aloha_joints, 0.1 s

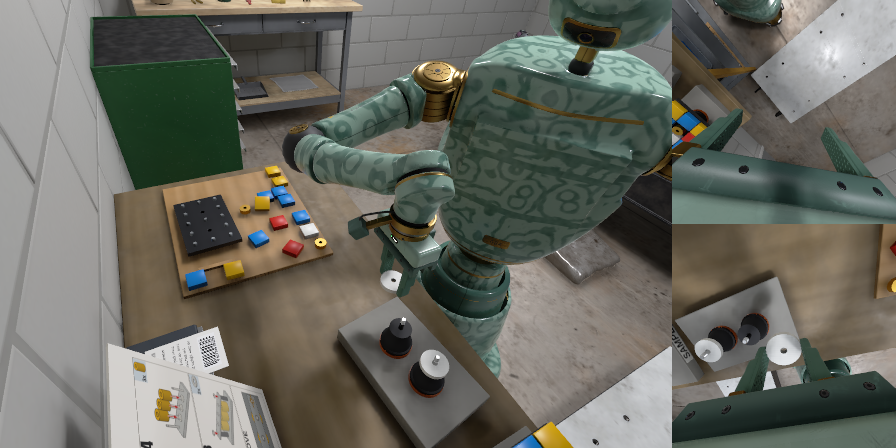R joints 80 41 -62 114 135 -140 -18, 458 -182 145, 0 0 -100, -64 -77 0, 44. L joints 104 58 -71 94 -145 145 159, 506 355 257, 0 0 -100, 0 100 0, 110. Torso joints 262. Base. Camera 882 -148 625, -70 -25 -67, -40 91 7
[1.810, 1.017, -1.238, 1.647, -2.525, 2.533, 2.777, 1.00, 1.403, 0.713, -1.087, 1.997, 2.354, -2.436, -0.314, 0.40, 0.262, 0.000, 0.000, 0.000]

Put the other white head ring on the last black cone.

[1.811, 1.017, -1.237, 1.648, -2.524, 2.534, 2.777, 1.00, 1.453, 0.590, -1.139, 1.906, 2.328, -2.418, -0.396, 0.31, 0.262, 0.000, 0.000, 0.000]
